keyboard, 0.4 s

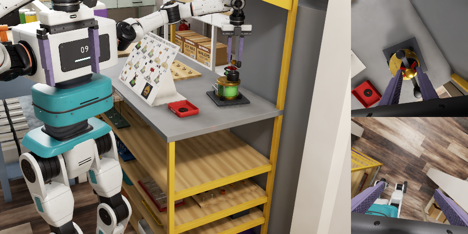R -263 337 977, 0 100 0, -67 0 -75, 128. L 275 533 1763, 0 100 0, 100 0 2, 36. Base. Camera 727, 0 43 91, 100 -1 0

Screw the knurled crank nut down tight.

L> f1 s1 q48
